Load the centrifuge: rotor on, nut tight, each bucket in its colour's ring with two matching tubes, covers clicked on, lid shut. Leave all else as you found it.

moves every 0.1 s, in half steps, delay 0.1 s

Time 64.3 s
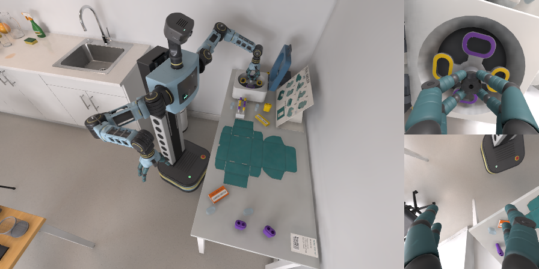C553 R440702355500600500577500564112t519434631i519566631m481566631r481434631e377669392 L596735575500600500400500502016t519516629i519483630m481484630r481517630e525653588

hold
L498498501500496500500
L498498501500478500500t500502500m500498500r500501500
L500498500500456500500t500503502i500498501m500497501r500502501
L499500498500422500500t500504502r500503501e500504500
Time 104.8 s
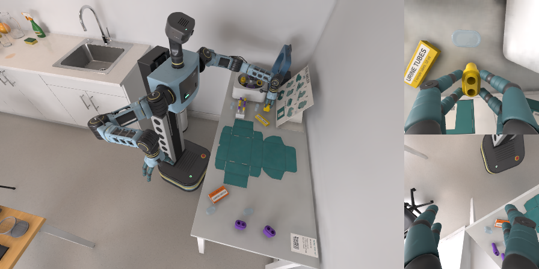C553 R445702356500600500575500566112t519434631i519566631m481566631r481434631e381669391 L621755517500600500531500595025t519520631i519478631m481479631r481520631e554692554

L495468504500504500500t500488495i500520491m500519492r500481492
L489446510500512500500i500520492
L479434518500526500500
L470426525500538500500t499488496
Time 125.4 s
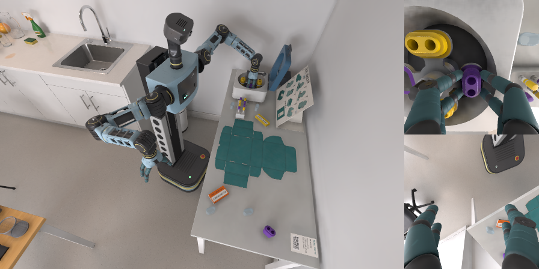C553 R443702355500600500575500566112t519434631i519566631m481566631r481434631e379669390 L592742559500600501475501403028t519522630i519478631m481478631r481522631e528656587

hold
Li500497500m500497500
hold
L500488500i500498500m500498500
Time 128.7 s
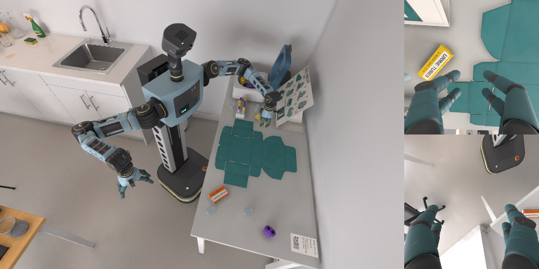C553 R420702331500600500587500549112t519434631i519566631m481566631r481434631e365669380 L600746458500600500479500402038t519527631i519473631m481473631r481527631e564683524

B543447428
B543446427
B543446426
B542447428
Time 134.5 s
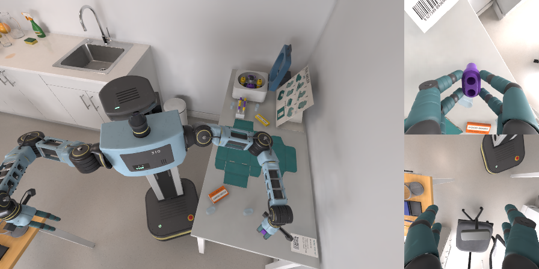C553 R334702296500600500600500491112t519434631i519566631m481566631r481434631e316669367 L569743299501600499422500438025t519520630i519479631m481480631r481520631e562681375

L396414506501542502500i500528488m500527488r500474488
L398414505501542502500
L401418506501540502500
L413430506501536502500
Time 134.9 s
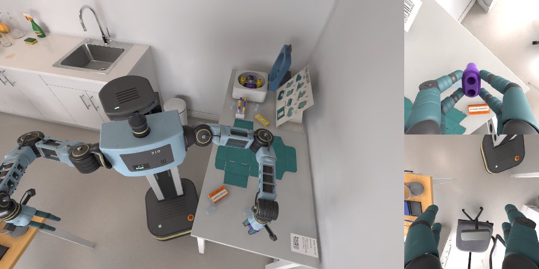C553 R334702296500600500600500491112t519434631i519566631m481566631r481434631e316669367 L553729299501600499409500458024t519520630i519479631m481480631r481520631e563677376

L432444506501528502500
L455462505501518502500
L475478502
hold
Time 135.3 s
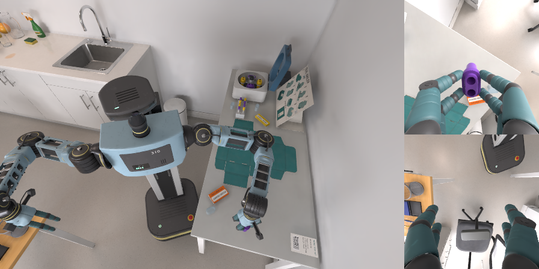C553 R334702296500600500600500491112t519434631i519566631m481566631r481434631e316669367 L542720300500600499404500472024t519520630i519479631m481480631r481520631e563678373

L496496501500502500500
hold
hold
L501500502
B498503504
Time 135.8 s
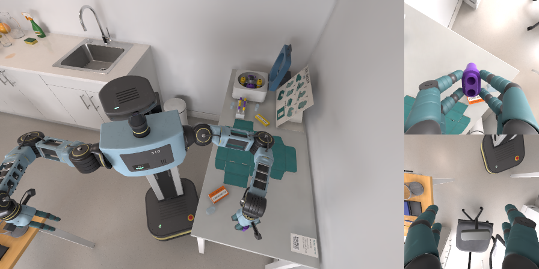C553 R334702296500600500600500491112t519434631i519566631m481566631r481434631e316669367 L541720300500600499404500474024t519520630i519479631m481480631r481520631e563678372

B494509512
B489516521
B485522529
Lt499486495i501524490m501523490r501477490 B480528537
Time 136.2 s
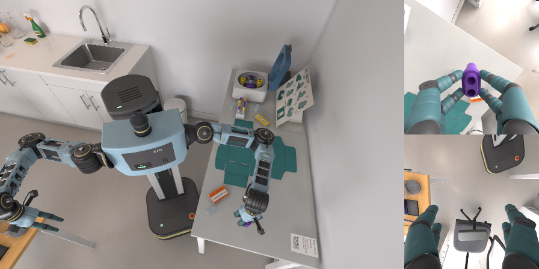C553 R339703295500600500600500494112t519434631i519566631m481566631r481434631e319669367 L546720306501600499404500471024t519520630i519479631m481480631r481520631e566678380

Lt499489497i501520493m501518493r501482493 B476534544
Lm501518493 B473539551
B469543557
Li501520492m501518493r501481493 B466546563
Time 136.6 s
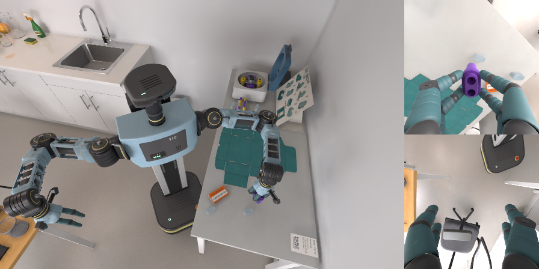C553 R362702298500600500600500507112t519434631i519566631m481566631r481434631e333669365 L565720335501600499409500458025t519520630i519479631m481480631r481520631e575678411

B463549568
B460552572
B458555574
B458557576
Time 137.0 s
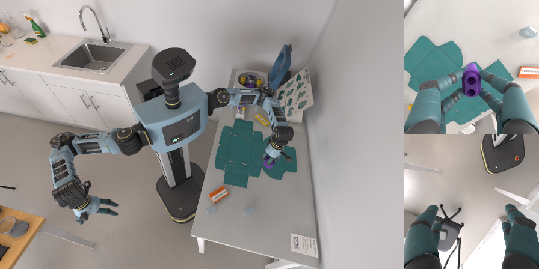C553 R395702306500600500596500527112t519434631i519566631m481566631r481434631e353669367 L587720384501600499419500441025t519520631i519479631m481480631r481520631e582678460

B457557578
B457557578
B457556577
B458555575
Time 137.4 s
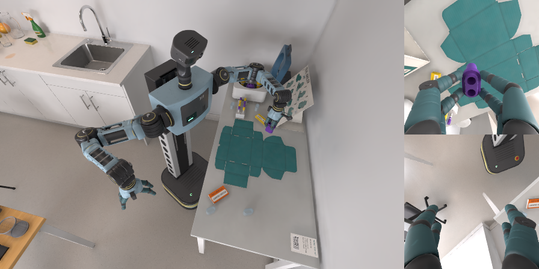C553 R432702325500600500587500549112t519434631i519566631m481566631r481434631e376669373 L600720445501600499435500424025t519520631i519479631m481480631r481520631e577678517

B460553573
B462551569
B465547564
B468544559
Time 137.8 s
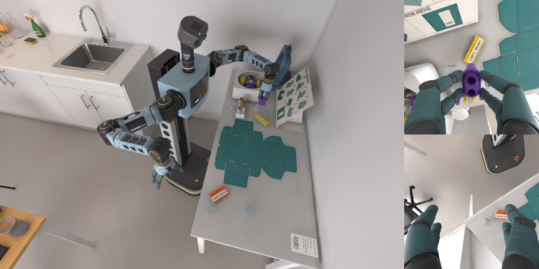C553 R460702349500600500575500567112t519434631i519566631m481566631r481434631e396669384 L598720503501600499454500411025t519520631i519479631m481480631r481520631e560678569

B471539553
B475535547
B479529539
B484524531
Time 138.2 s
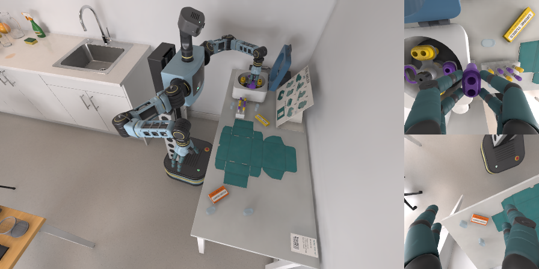C553 R478702371500600500563500578112t519434631i519566631m481566631r481434631e408669395 L589720546501600499469500405025t519520631i519479631m481480631r481520631e540678604

B488517523
B493511515
B497505507
L499498496
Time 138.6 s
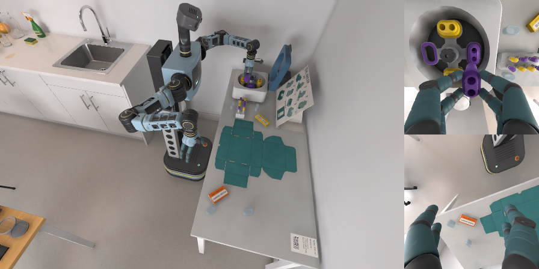C553 R484702382500600500557500582112t519434631i519566631m481566631r481434631e414669400 L582720564501600499476500403025t519520631i519479631m481480631r481520631e529678618

hold
hold
hold
hold
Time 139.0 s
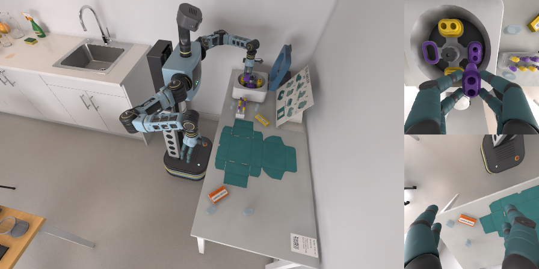C553 R485702381500600500556500583112t519434631i519566631m481566631r481434631e414669400 L582720564501600500476500403025t519520631i519479631m481480631r481520631e529678619

L502488512
L510478522
L525478549
L538486576500498500500
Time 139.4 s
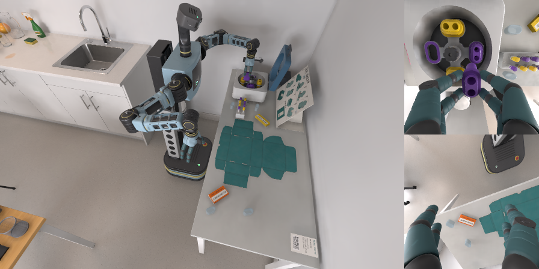C553 R485702382500600500556500583112t519434631i519566631m481566631r481434631e414669400 L583718566501600499476500403025t519520631i519479631m481480631r481520631e529677619

L548494598
L554498609t500487496i501521492m501520492r501480492
L553502607500498500500t500485495i501524490m501523490r501477490
L548510598t500483494i501526488m501525489r501474488
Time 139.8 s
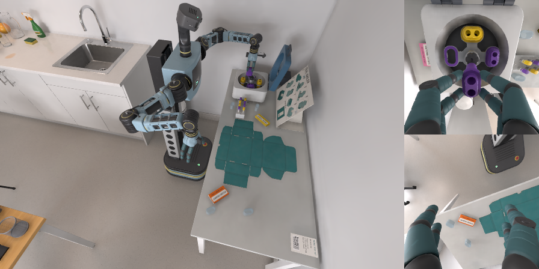C553 R485702382500600500556500583112t519434631i519566631m481566631r481434631e414669400 L590717580501600499477499403025t519520631i519479631m481480631r481520631e526674621

L535528573502498499500t500483493i501528487m501526488r501473487
L520546546i501528487m501526488r501473487
L510554522i501528487m501526488r501473487
L503550509
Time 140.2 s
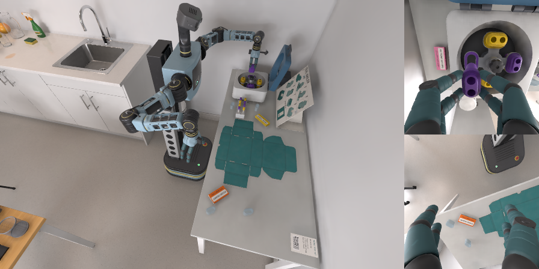C553 R485702382500600500556500583112t519434631i519566631m481566631r481434631e414669401 L597721593500600499478499402024t519519630i519479631m481480631r481520630e526674621

L499534503
hold
Lt499489497i501520492m501519493r501481492
Lm501518493r501481493
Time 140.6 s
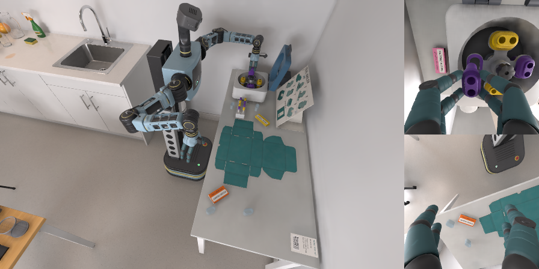C553 R485702382500600500556500583112t519434631i519566631m481566631r481434631e414669400 L598728594500600500478500402024t519519630i519479631m481480631r481520630e526675621

Lm501518493r501481493
Li501520492m501518493r501481492
L503502495500502500500
L511508484500506500500
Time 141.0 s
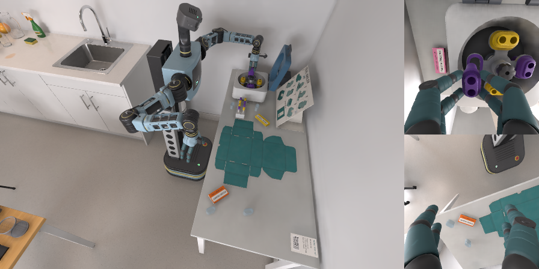C553 R485702382500600500556500583112t519434631i519566631m481566631r481434631e414669400 L597728594501600500478500402025t519520631i519479631m481480631r481520631e526675621

L514514480500508500500
L509520484
L504524492
L499532498
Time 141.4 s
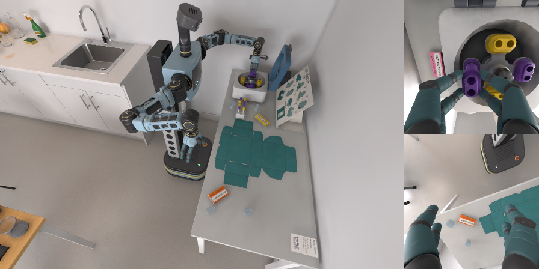C553 R485702382500600500556500583112t519434631i519566631m481566631r481434631e414669400 L600730592500600500475500403025t519520631i519479631m481480631r481520630e528678620

L498540501
L496552501
L498552501
L498542501t500487496i501521492m501520493r501480492
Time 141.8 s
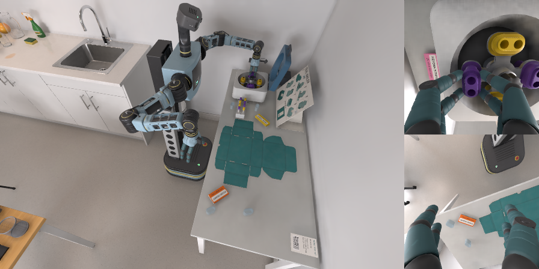C553 R485702382500600500556500583112t519434631i519566631m481566631r481434631e414669401 L600738591500600500475500403025t519520631i519479631m481480631r481520630e528680619

L498528501t500485495i501524490m501522491r501477490
Lt499487496i501522492m501520492r501479492
Lt499489496i501520492m501518493r501481492
Li501520492m501518493r501481492
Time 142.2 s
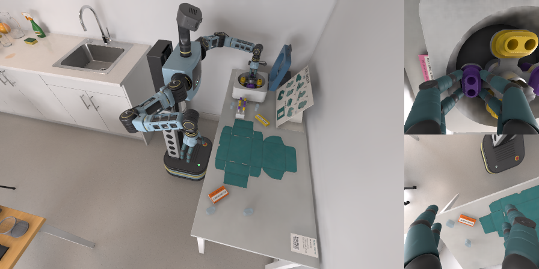C553 R485702382500600500556500583112t519434631i519566631m481566631r481434631e414669401 L600742592500600500475500403025t519520631i519479631m481480631r481520630e528681619

Li501520492m501518493r501481492
hold
Lt500491498i501515495m501514495r501486495
Lt500497500i500505499m500505499r500495499
Lt500501500i500499500m500499500r500501500
Lt500503500i500497500m500497500r500503500
Lt500505500i500495500m500495500r500505500
hold
Li500498500
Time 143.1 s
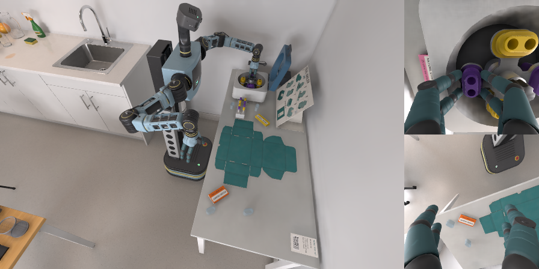C553 R485702382500600500556500583112t519434631i519566631m481566631r481434631e414669400 L600742591501600500475500403031t519523631i519476631m481476631r481523631e528681619

Lt500503500
L497498499r500502500
L497478499
L497454499
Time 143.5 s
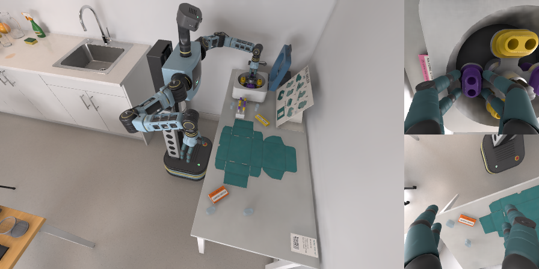C553 R485702382500600500556500583112t519434631i519566631m481566631r481434631e414669400 L600742591500600500475500403037t519527631i519474631m481474631r481526631e528681619

L496432495
L491424486500504500500i500499500m500499500
L476436460500514500500
L460454431500526500500
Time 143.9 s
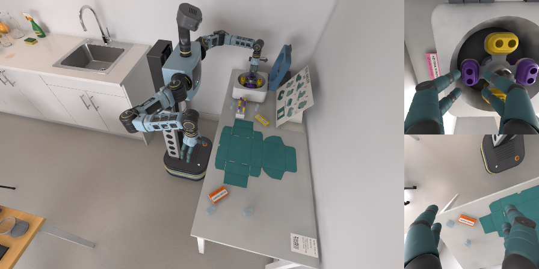C553 R485702382500600500556500583112t519434631i519566631m481566631r481434631e414669400 L599732590501600500473500404037t519527631i519473631m481473631r481527631e528679619

L445474405501534502500
L435488389501540502500
L430500380500542500500
L429508376498544501500
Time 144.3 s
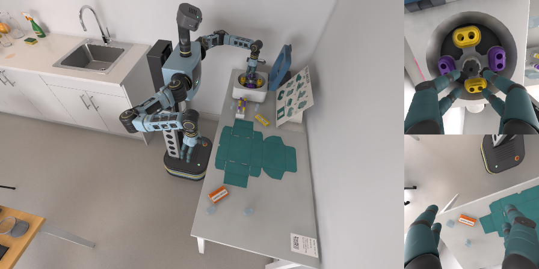C553 R485702382500600500556500583112t519434631i519566631m481566631r481434631e414669400 L590728574501600500455501410038t519527631i519473631m481473631r481527631e528678619

L426514375498544501500
L428520374499544503500
L428524374499544503500
L429526378498544501500
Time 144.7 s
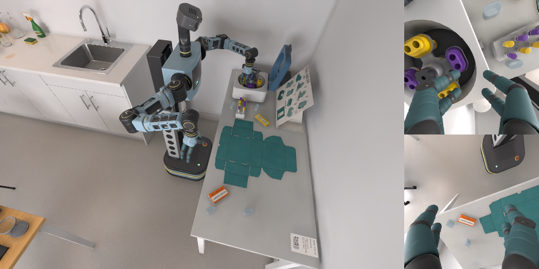C553 R485702382500600500556500583112t519434631i519566631m481566631r481434631e414669400 L579730554500600501435501424038t519527631i519473631m481473631r481527631e532684615

L434528387498540501500
L442532404498536501500
L459540436498524501500
L478544465
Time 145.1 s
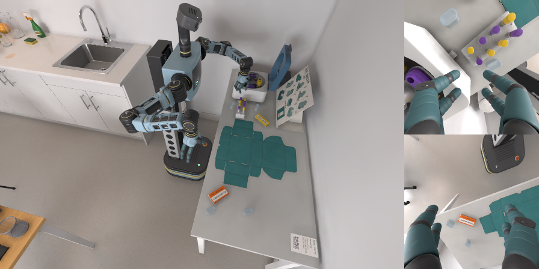C553 R485702382500600500556500583112t519434631i519566631m481566631r481434631e414669400 L569735536500600501419500441038t519527631i519473631m481473631r481527631e538692606

L490536489
hold
hold
hold
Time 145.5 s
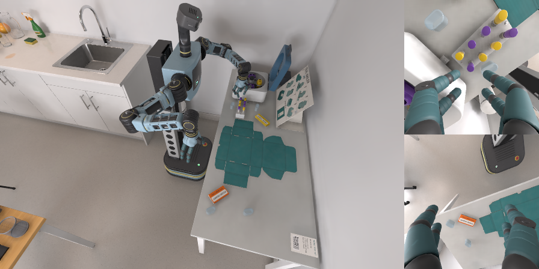C553 R485702382500600500556500583112t519434631i519566631m481566631r481434631e414669401 L567741533500600500417500444038t519527631i519473631m481473631r481527631e539695603

hold
L501516502t500496500i500505500m500505500r500496500
L501534504
L501546504t500496500m500505500
L499546504t500499500i500501500m500501500r500499500
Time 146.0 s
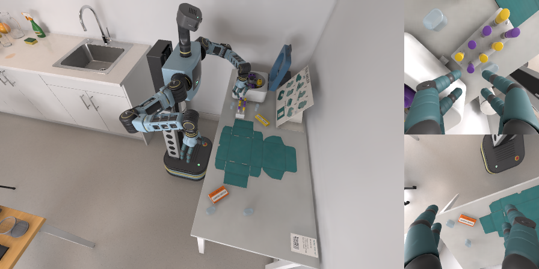C553 R485702382500600500556500583112t519434631i519566631m481566631r481434631e414669400 L567743533500600500417500444032t519524631i519476631m481476631r481524631e538696603

L497532503t500495499i500509498m500509498r500492498
Lt500498500i500502500m500501500r500498500
Lt500494499i500510497m500510497r500491498
Lt500501501i500499501m500499501r500502501
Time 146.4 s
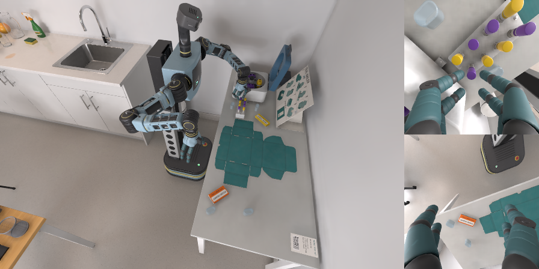C553 R485702382500600500556500583112t519434631i519566631m481566631r481434631e414669400 L567749533500600500417500444023t519520630i519481630m481481630r481520630e537697603

Li500497501m500497501r500502501
hold
hold
Lt500495500i500504500m500504500r500496500
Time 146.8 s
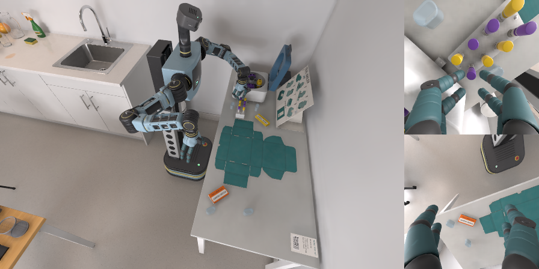C553 R485702382500600500556500583112t519434631i519566631m481566631r481434631e414669400 L567749533500600500417500444024t519521631i519480631m481480631r481520631e537697603

hold
Lt500495500m500505500r500496500
Lt500495500i500505500m500505500r500496500
Lt500495500i500504500m500505500r500496500
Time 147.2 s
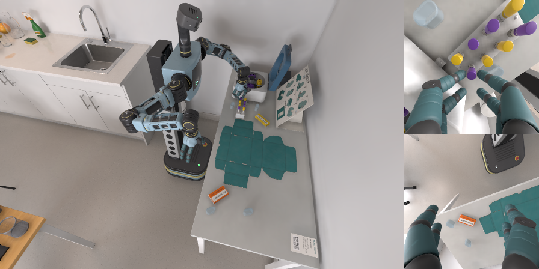C553 R485702382500600500556500583112t519434631i519566631m481566631r481434631e414669400 L567749533500600500417500444017t519516631i519483631m481483631r481517631e537697603

Lt500495500i500504500m500505500
Lt500500499i500499500m500505500r500496501
Lt500501499m500505500r500496500
Lm500505500r500496500
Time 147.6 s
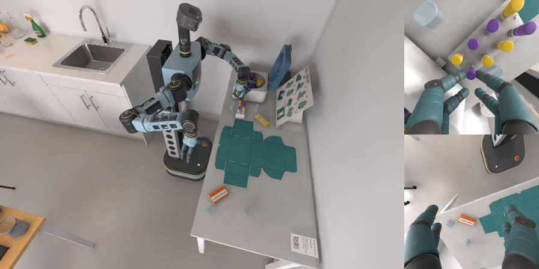C553 R485702382500600500556500583112t519434631i519566631m481566631r481434631e414669400 L567749533500600500417500444013t519513632i519484632m481489631r481513631e537697603

Lm500505500r500495500
Lm500504500r500495500
Lt500501500
Lt500499500i500503499m500502499r500498499
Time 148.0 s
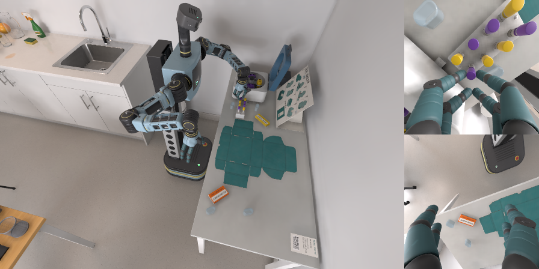C553 R485702382500600500556500583112t519434631i519566631m481566631r481434631e414669400 L567749533500600500417500444015t519514631i519484631m481494631r481508631e537697603

Lt500495498i500510497m500509496r500492496
Lt500490496i500515494m500515492r500486493
Lt500490496i500516493m500516491r500485492
L499486503i500515494m500515492
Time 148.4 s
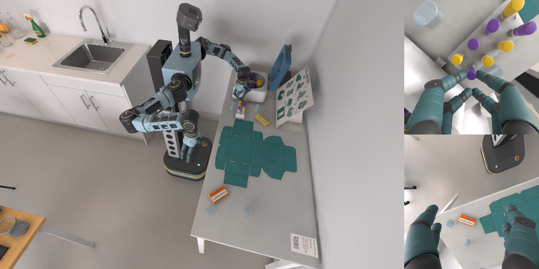C553 R485702382500600500556500583112t519434631i519566631m481566631r481434631e414669400 L567749533500600500417500444011t519513630i519486631m481495631r481507631e537697603

L499464503
L499442503
L498424501
L498416501
